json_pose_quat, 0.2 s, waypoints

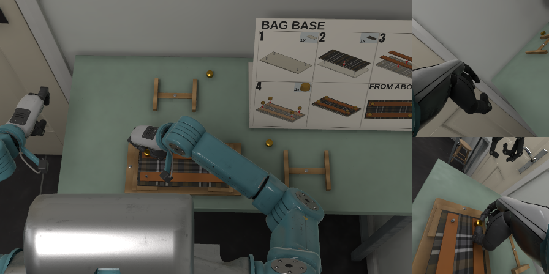R 447 37 22, 0 0 -100, 49 87 0, 4, tips 17 33 107, 19 60 109, 7 45 69. L 504 274 119, 41 -7 -91, -89 16 -42, 19, tips 17 -23 106, 17 -70 108, 6 -43 74. Base. Camera -52 -124 1310, 39 2 -92, 3 -100 -1
{"right": {"position": [0.447, 0.037, 0.022], "rotation": [0.001, -0.256, -0.967, -0.001], "gripper": 0.004, "thumb": [0.017, 0.033, 0.107], "index": [0.019, 0.060, 0.109], "middle": [0.007, 0.045, 0.069]}, "left": {"position": [0.504, 0.274, 0.119], "rotation": [0.139, -0.629, 0.747, -0.163], "gripper": 0.019, "thumb": [0.017, -0.023, 0.106], "index": [0.017, -0.070, 0.108], "middle": [0.006, -0.043, 0.074]}, "base": [0.000, 0.000, 0.000]}

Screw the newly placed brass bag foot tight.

{"right": {"position": [0.447, 0.038, 0.022], "thumb": [0.020, 0.032, 0.106], "index": [0.018, 0.061, 0.108]}, "left": {"thumb": [0.017, -0.023, 0.107], "index": [0.017, -0.070, 0.107]}}
